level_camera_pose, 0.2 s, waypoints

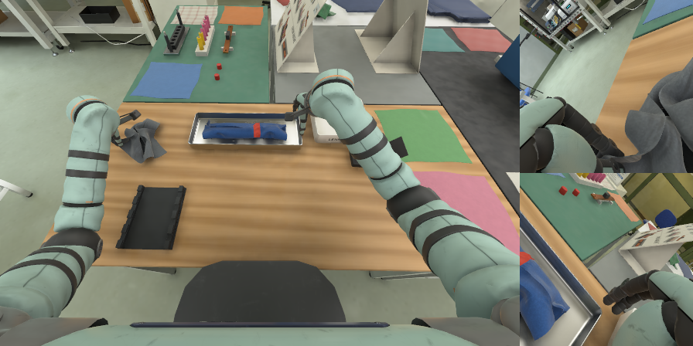R 116 411 429, -1 100 8, -9 -8 99, 74, tips 13 -4 105, 18 82 105, 3 82 105. L -449 480 402, -4 100 3, 81 5 -58, 0, tips 10 -33 105, 16 -42 105, 4 -41 105. Base. Head 0 52. Camera 1348, 0 86 51, 100 0 0
R529603357499600508491492599074t500500500i500500500m500500500 L388620351496600503581505442000t500500500i500500500m500500500 B500500500 E500500

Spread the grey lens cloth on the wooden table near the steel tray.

R529602357499600509490491599062t500508500i500491500m500492500 L388618351496600503580505441000t505480492i500515493m500506497
